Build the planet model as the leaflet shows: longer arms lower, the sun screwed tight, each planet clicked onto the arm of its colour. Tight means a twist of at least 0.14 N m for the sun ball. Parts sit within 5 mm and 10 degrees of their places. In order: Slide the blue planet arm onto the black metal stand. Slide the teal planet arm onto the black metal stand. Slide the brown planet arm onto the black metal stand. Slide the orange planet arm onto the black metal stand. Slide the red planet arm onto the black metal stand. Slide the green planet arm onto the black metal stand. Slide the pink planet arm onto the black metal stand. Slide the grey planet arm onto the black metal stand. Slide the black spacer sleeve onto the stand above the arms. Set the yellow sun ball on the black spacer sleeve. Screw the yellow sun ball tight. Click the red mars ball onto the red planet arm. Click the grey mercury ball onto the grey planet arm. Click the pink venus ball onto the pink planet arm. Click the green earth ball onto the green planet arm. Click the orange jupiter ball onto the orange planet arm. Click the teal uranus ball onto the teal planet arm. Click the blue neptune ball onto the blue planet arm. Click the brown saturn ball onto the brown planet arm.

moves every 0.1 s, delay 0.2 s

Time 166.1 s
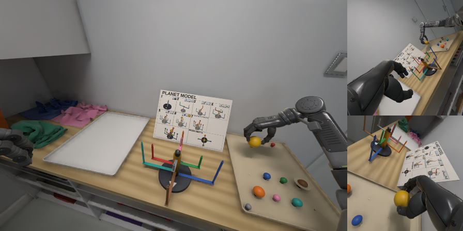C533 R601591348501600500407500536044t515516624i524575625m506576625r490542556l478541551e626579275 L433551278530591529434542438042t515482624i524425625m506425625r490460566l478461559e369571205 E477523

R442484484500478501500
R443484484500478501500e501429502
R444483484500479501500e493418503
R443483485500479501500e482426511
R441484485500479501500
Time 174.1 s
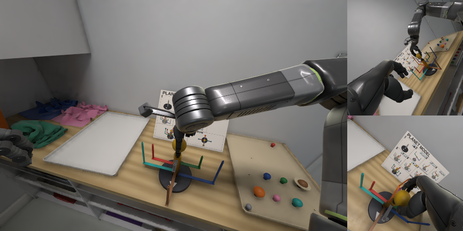C533 R511578325500600500510500599047t516516625i524578626m506579626r490543556l478541551e585510300 L434551278531591529434542438042t515482624i524425625m506425625r490460566l478461559e369571205 E477523

R501500501493448498500t500496500i500506500m500504500r500499502l500499501e538537498
R501499500494447497500r500498504l500499504
R500500500495447496500t500499500i499502500m501501500r500499503l501498506
R499499500496447495500r500499506e505520508
R498499499497446494500l500500502e495519515
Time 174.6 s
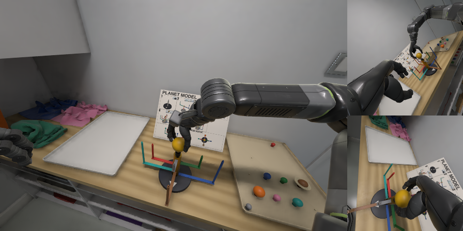C533 R511578325507599492434511574056t516511625i524583626m506583626r490541559l478540553e601524298 L433551278531591529434542438042t515482624i524425625m506425625r490460566l478461559e369571205 E477523

R499499498498444493500r500500504l500500502
R499500497499441492500r500500502
R499500496501440493500r500500502l501500502e474504519
R500500496502439493500e471504519
R501500496504440493500l501500501e470502517
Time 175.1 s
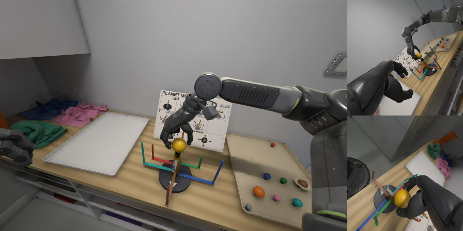C533 R511579325523597503403523489055t516512625i523583626m507582626r490541564l478539558e598531305 L433551278531591529434542438042t515482624i524425625m506425625r490460566l478461559e369571205 E477523

R502499496505440494500r500499501e472500514
R502499495506440495500e476495509
R504500496507439496500e481490504
R505500497508439498500e488488500
R506499498508441500500e496489497
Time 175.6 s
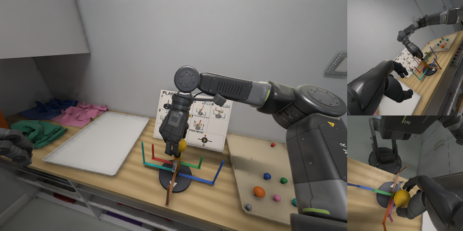C533 R511578324514594532463535414055t516512625i523583626m507582626r490540566l479539559e585531312 L434551278531591529434542438042t515482624i524425625m506425625r490460566l478461559e369571205 E477523

R506500499508440501500e503491495
R506500500507441502500e506493494
R506499502504440502500e508495494
R505498503501444500500
R504499503500454499500
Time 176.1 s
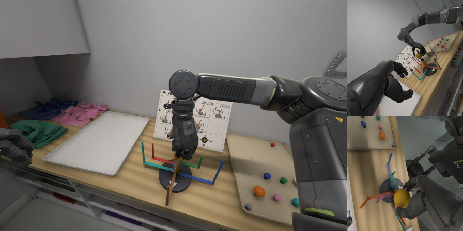C533 R512578324472588538552547429055t516512625i523583626m507582626r490540566l479539559e583527311 L434551278531591529434542438042t515482624i524425625m506425625r490460566l478461559e369571205 E477523

R502500502500467500500
R501500501500483500500
hold
hold
Rt499501500m500498500
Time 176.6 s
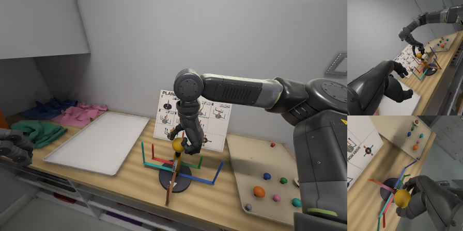C533 R512579325456588516583547471055t516512625i523583626m507582626r490540566l479539559e586527310 L433551278531591529434542438042t515482624i524425625m506425625r490460566l478461559e369571205 E477523

R500499499500501500500t499505500i500496500m500494500
hold
R501499499500503500500t500504500m500498500
R500499498500512500500t501500500i500499499m500498499
R499499497500524500500t501507499i500496499m500495498r500501499
R498499496500540501500t502514498i500493499m499492498r500500497l500500497e495496500
